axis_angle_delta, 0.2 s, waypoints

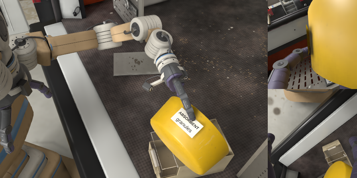R 280 49 424, 0 0 -100, 0 100 0, 126, tips 0 -74 146, 0 74 147. L 617 205 374, 59 -79 -16, 18 33 -93, 0, tips 0 8 145, 0 -5 145. Camera 597 -159 888, -21 60 -77, 94 33 -1

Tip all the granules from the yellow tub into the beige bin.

right position: 0.0 0.0 0.0; rotation: 0.62 -0.78 -0.07 0.1
left position: 0.3 0.5 0.0; rotation: -0.89 0.46 -0.02 5.4; gripper: 0.1; thumb: 0.0 -2.8 -1.8; index: 0.0 3.8 -2.9
